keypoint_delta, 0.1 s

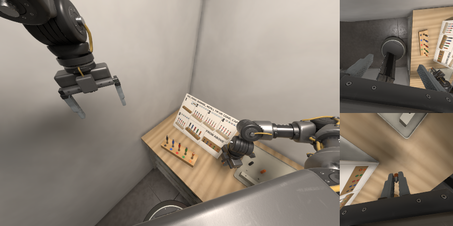R 316 673 247, -1 100 0, 12 1 -99, 11. L -208 244 259, 4 100 -8, 88 0 48, 110. Base. Camera 786, 0 72 69, 100 0 0

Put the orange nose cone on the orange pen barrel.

R446486520496500494508500506 L499500500501500500501500500 B500500500
